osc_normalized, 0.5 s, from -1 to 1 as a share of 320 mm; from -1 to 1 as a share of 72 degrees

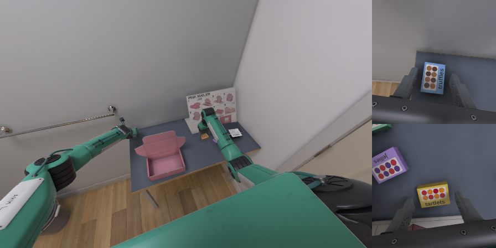R 657 -362 823, 0 -1 -100, -9 100 -1, 71. L 853 159 822, 64 -6 -77, -8 -100 1, 57. Base. Camera 133 -27 1556, 66 -23 -72, -33 -94 0

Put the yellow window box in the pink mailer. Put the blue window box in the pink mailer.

[0.001, 0.000, -0.062, 0.001, 0.003, 0.000, -0.30, -0.001, 0.000, -0.063, 0.000, 0.000, -0.004, -0.03, 0.000, 0.000, 0.000]
